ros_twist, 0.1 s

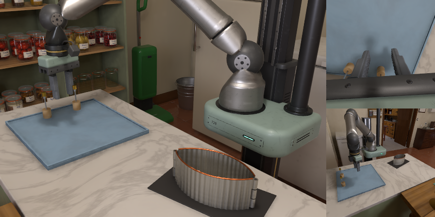R 529 -302 129, 0 1 -100, 98 22 0, 40. Camera 908 623 484, -59 -70 -39, -77 64 1

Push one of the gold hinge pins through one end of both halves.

twist: {linear: {x: 0.030, y: -0.270, z: 0.016}, angular: {x: 0.00, y: -0.04, z: -0.07}}
gripper: {position: 0.040}
